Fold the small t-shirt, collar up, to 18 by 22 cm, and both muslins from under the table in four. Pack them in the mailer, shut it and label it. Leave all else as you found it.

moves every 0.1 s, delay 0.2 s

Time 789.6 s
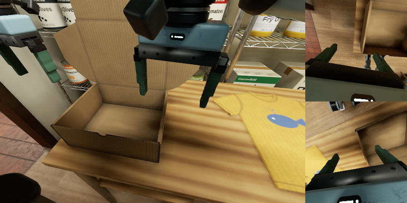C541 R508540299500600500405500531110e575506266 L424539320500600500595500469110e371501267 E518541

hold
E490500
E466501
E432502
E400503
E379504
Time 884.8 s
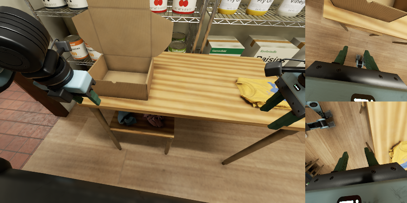C550 R581575297500600501520500598050e634531242 L447575312503597525599500489050e370538281 E508550

B488525500
B489523501
B490520501
B491518500
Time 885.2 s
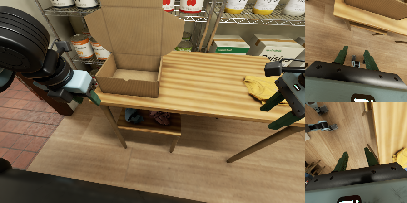C550 R581575297500600501520499598050e634531242 L447575312503597525599500489050e371538281 E508550

B492515500
B494513500
B495510500
B496508500
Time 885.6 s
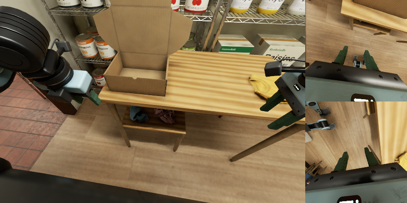C550 R581575297500600501520499598050e635531243 L447575312503597525599500489050e372538282 E508550

B497505500
hold
hold
hold
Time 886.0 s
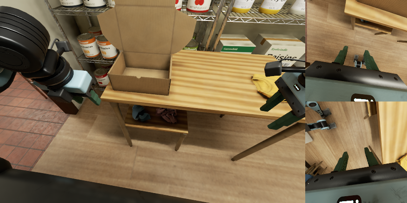C550 R581575297500600501520499598050e635531243 L447575312503597525599500489050e372538282 E508550

hold
hold
hold
R500502500e500504501 L500502500
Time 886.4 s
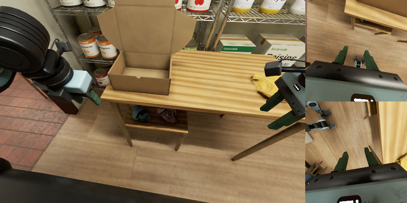C550 R581575297500600501520500598050e635531243 L447575312503597525599500489050e372538282 E508550

R500507500e500514503 L500506500e501513502
R500512500e501523504 L500512500e502522504
R500516500e501527504 L501517500e502527505
R500520500e501530505 L500520500e502530505
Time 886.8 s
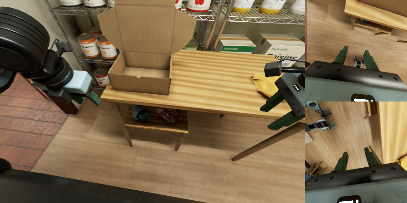C550 R581575297500600500520500598050e635535243 L447575312503597525599500489050e372541282 E508550

R500523500499500500500e501533505 L500523500499500500500e502532505
R500527500e501535505 L500527500e502534504
R500524501e501530503 L500524501e501529503
R500521500e501525502 L500521500e501525503
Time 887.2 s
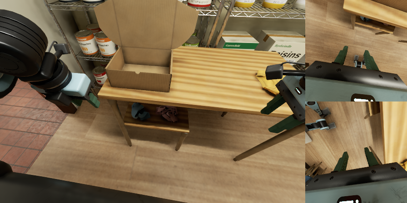C550 R581576294500600500521500598050e635540243 L447576310503597524599500489050e373546282 E508550

R500520500e501525502 L500520500e501525504
R500521500e501527503 L501521500e501526504
R500521500e501526503 L500520500e501525504
R500521500e501526503 L500521500e501526504
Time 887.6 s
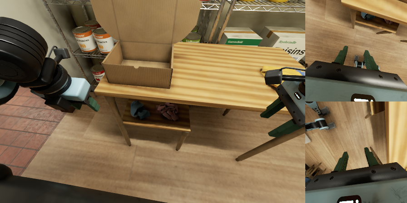C550 R581577292500600500521500598050e635543242 L446577308503597524599500489050e373548281 E508550

R500522500e501527503 L500522500e501527504
R500521501e501526503 L500521500e501525504
R500520501e501525504 L500520501e501524504
R500519500e501525504 L500519501e501524505
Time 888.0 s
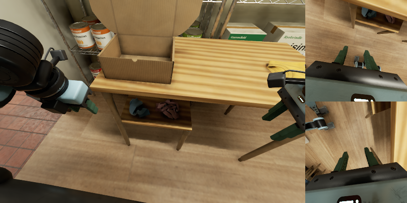C550 R580577290500600500521500598050e635545240 L446577305503597524599500489050e373550280 E508550

R500521500e501527504 L500521500e501526505
R500522500e501528504 L500522500e501526505
R500522500e501528504 L500522500e501526505
R500520500e501526504 L500520500e501525506
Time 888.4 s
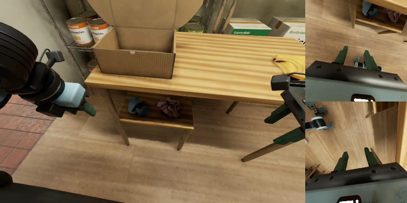C550 R580576287500600500521500598050e635547239 L446576302503597524599500489050e373551279 E508550

R500519500e501526504 L500519500e502525506
R500518500e501524504 L500518500e502524506
R500518500e501524505 L500518500e501523506
R500520500e501526505 L500520500e501525506
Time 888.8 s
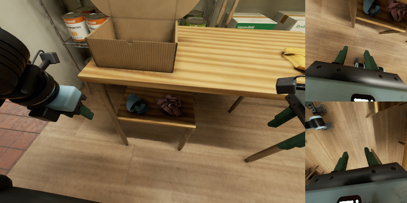C550 R579575283500600500521500598050e635548238 L445575299503597524599500489050e373552278 E508550

R500519500e501526505 L500519500e502524507
R500519500e501527505 L500519500e502524507
R500518500e501527506 L500520501e502525507
R500516500e500527507 L501521502499500500500e502524507
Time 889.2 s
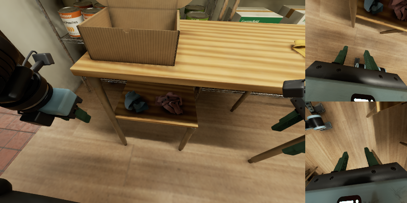C550 R579573280500600500521500598050e635549236 L445573295503597524599500489050e373553277 E508550

R500512500501500500500e500524508 L501518502e502521508
R500508499e500517506 L500513502499500500500e501515506
R500504499 L500507501
hold
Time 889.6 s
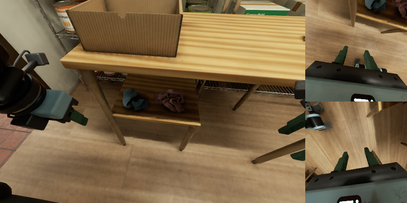C550 R579569276500600501521499598050e635549236 L445571292503597523599500489050e374551277 E508550

hold
hold
R500501500
E500499
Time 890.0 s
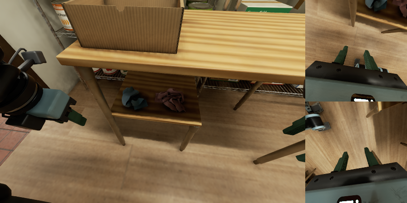C550 R578569276500600501521499598050e635548235 L445571292503597523599500489050e374551276 E508550

E495486
E485460
E475433
L500500500 E470419
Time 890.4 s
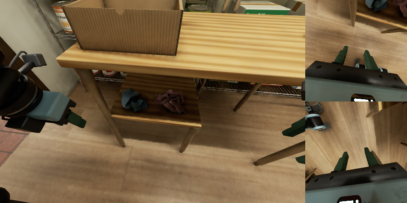C547 R578570276500600501519499598050e635549237 L443572291502597523600500491050e373552273 E507547

E474427
hold
hold
hold
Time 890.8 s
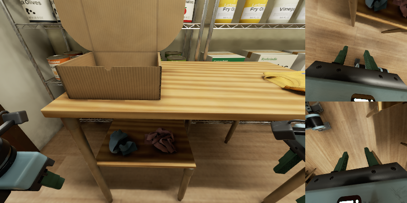C530 R572576282500600501508499600050e633555250 L437578282500597523600500502050e369558257 E501530

hold
hold
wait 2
R500501500 L500502500
R500507501e500506502 L500507501e503513504
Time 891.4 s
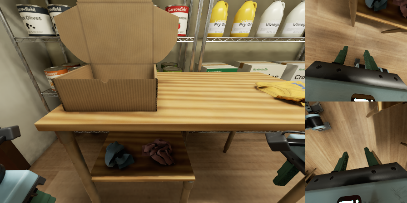C528 R572576283500600501507499600050e633555251 L437578281500597523600500502050e369558256 E500528

R500515501e501515503 L500516502499500500500e505527508
R500522501499500500500e501522504 L500527504497500500500e504533508
R500526501e502523503 L500532506497500500500e501531504
R500525500e502522502 L500530505e500526503
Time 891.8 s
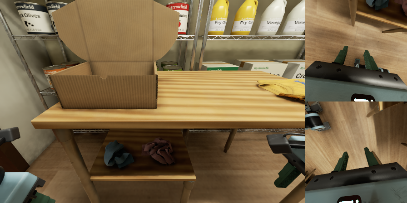C528 R572576281500600500507500600050e634555249 L437580280500598521600500502050e370562256 E500528

R500520500e502520502 L500524504499500500500e500522504
R500517500e501519503 L500520503e500519505
R500518500e501520502 L500518503499500500500e500519505
R500518499e501520501 L500516503e500516505
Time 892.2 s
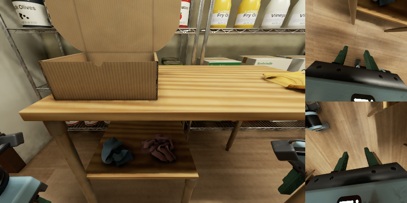C528 R572577278500600500507500600050e634555248 L437582279500598519600500502050e370563255 E500528

R500516499e501518501 L500512502e501514505
R500512499501500500500e500515502 L500507501e501510505
hold
L500500500
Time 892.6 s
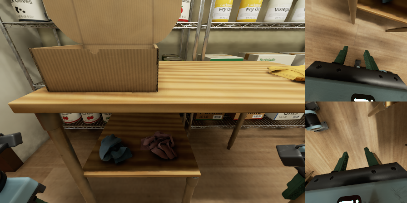C528 R572577276500600501507499600050e635556247 L437581278500598518600500502050e370562255 E500528

R500500500
hold
hold
R496502502500496499500
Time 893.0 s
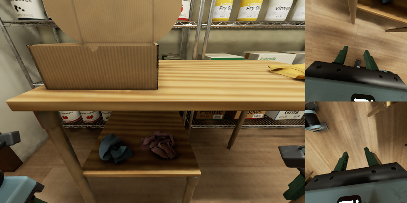C528 R572577276500600501507499600050e635556247 L437580278500598519600500502050e370562255 E500528

R492505504500492498500e495502510
R487508507501488497500e490500516
R483509509501485497500e487501520
R481509511501483497500e485502522
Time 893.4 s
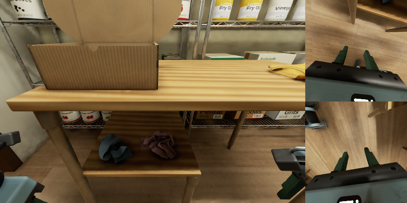C528 R569579278502600501497499600050e632557251 L437580278500598519600500502050e370562255 E500528

R481510511501483497500e484499521
R480510512501483497500e485496520
R480509513502483497500e485494519
R480509514502483497500e483493519
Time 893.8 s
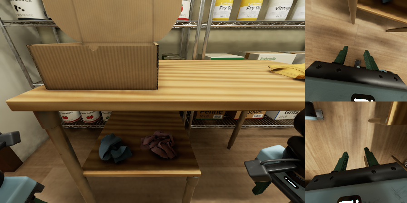C528 R560583283506600503472498596050e626557260 L437580278500598519600500502050e370562255 E500528

R479510514501483496500e484492519
R479510515501483496500e482490519
R479509516501483497500e483489517
R478509516502483497500e484486516
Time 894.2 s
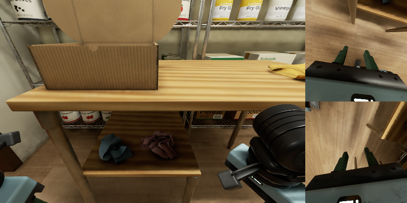C528 R552587289511599507448499586050e618553268 L437580278500598519600500502050e370562255 E500528

R478509516502483497500e481483516
R477508517502483497500e482481515
R477508518503483498500e480487514
R476508519504483498500e481495513
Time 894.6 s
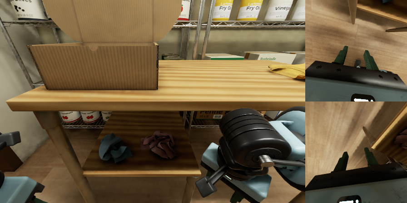C528 R542591296513598513428500570050e610546275 L437580278500598519600500502050e370562255 E500528

R476509521505483499500e480501512
R475509522505484499500
R475509522504484499500
R474508524504483498500
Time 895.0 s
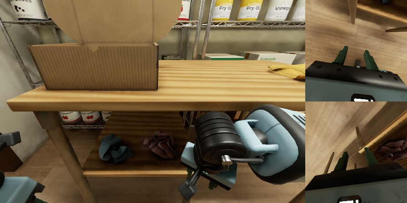C528 R532595304511597521413499550050e602546280 L437580278500598519600500502050e370562255 E500528

R473508525505483498500
R473508525505483499500
R473508526505483499500
R472508527505483499500
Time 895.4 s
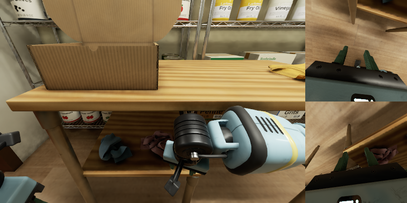C528 R520599315507595530404499526050e592547285 L437580278500598519600500502050e370562255 E500528

R473507526504484499500
R478506521504487499500
R484504516503491499500
R490502509502495500500
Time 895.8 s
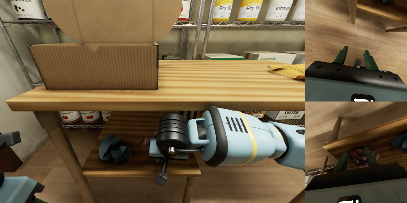C528 R509602326501593536400500504050e583548288 L437580278500598519600500502050e370562255 E500528

R496500504501498500500
R499499501
hold
hold
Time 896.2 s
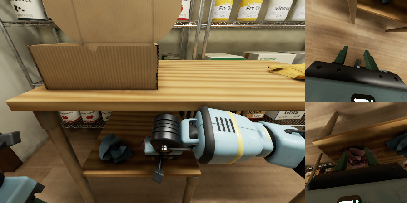C528 R507603328500593538400501499050e581549288 L437580278500598519600500502050e370562255 E500528

R502500499502500501500
R505502498504498501497
R509506496506497500500
R511507496508497500497
R513507497509496500500
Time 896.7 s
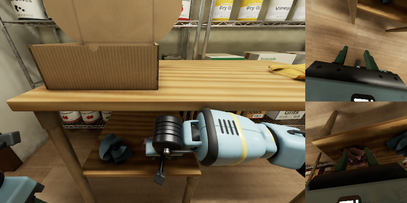C528 R508603327499591541400500497047e585549287 L437580278500598519600500502050e370562255 E500528

R513506497509496501500
R514505497509496501500
R514503498509495501496
R516503498508495501500
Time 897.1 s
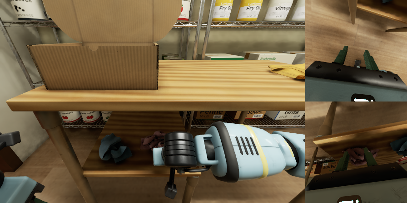C528 R513606326495585553400500491045e593551284 L437580278500598519600500502050e370562255 E500528

R516503499508495501500
R517502499508494501500
R517502499508494502495
R518501498508495502500e525502484
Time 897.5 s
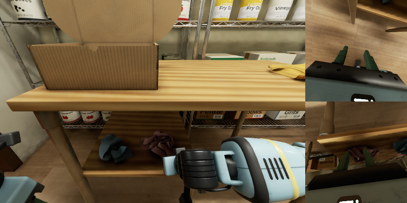C528 R520607325490577563401500483041e603553279 L437580278500598519600500502050e370562255 E500528

R518501498508495501500e523501484
R515500499507495501500e520501485
R511500499505497501500
R506499500
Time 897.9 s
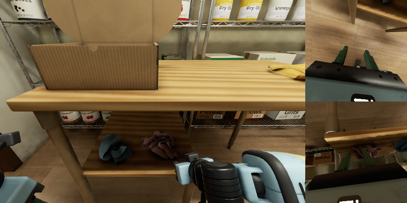C528 R528608324482569570403500475036e613554273 L437580278500598519600500502050e370562255 E500528

hold
hold
R500500500
hold
Re502510497
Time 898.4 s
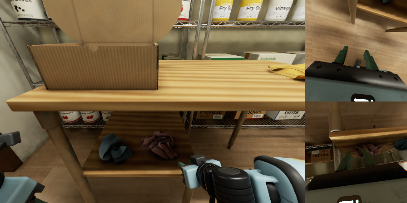C528 R530607324481567572404500474036e615554271 L437580278500598519600500502050e370562255 E500528

R500500500500499500500e503518494
Re504522492
Re501522493
Re500522493
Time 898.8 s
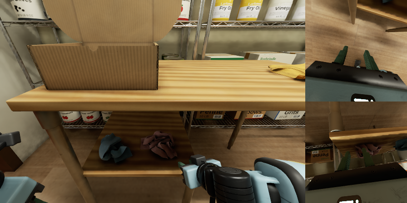C528 R530607324480567572404500473036e616560269 L437580278500598519600500502050e370562255 E500528

Re499520494
hold
hold
hold
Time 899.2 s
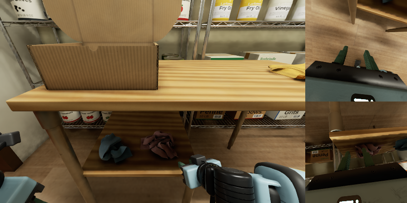C528 R530607324480567572404501473036e616568267 L437580278500598519600500502050e370562255 E500528

R494500501500501500500
R487500503499502500500
R480500506499504500500
R476500508499505500500
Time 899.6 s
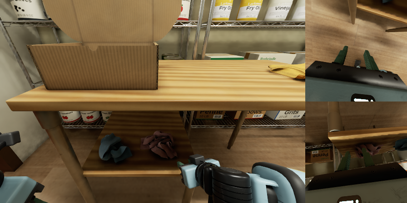C528 R527607325481567572403500474036e613568269 L437580278500598519600500502050e370562255 E500528

R475500510499505500500
R475500511499504500500
R476501512499504500500
R476501513499505499500
